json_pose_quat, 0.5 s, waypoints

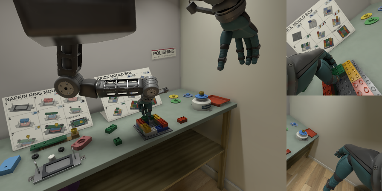R 389 -113 354, 0 0 -100, 100 0 0, 96, tips 15 -12 123, 21 106 124, 4 106 125, -13 107 122. L 303 288 56, 0 0 -100, -8 -100 0, 26, tips 15 -25 124, 23 -67 125, 6 -67 125, -10 -43 56. Base. Camera -63 -375 430, 45 84 -32, 86 -50 -9
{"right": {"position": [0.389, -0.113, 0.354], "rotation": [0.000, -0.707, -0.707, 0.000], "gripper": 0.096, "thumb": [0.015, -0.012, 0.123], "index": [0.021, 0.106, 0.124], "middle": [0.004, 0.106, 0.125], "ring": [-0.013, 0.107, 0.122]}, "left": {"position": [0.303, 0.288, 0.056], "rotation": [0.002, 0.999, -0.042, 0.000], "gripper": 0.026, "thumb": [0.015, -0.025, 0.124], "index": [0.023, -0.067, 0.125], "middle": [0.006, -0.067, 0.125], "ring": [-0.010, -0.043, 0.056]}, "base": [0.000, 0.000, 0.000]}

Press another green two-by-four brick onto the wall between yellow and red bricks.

{"left": {"position": [0.301, 0.289, 0.047], "gripper": 0.011, "thumb": [0.017, -0.052, 0.116], "index": [0.022, -0.053, 0.121], "middle": [0.006, -0.055, 0.121]}}
